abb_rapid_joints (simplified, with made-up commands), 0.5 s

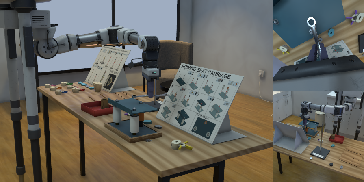R joints 3 98 92 97 83 88 98, 573 -414 161, 2 1 -100, 30 96 1, 13. Torso joints 590. Base. Camera -299 -1731 539, 51 83 -23, 85 -52 0
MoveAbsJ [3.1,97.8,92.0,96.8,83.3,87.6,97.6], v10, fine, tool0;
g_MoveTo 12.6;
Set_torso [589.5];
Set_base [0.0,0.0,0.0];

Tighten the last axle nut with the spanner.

MoveAbsJ [-10.8,101.0,91.3,119.2,82.2,84.9,56.0], v300, fine, tool0;
g_MoveTo 0.3;
Set_base [0.1,-0.1,0.0];
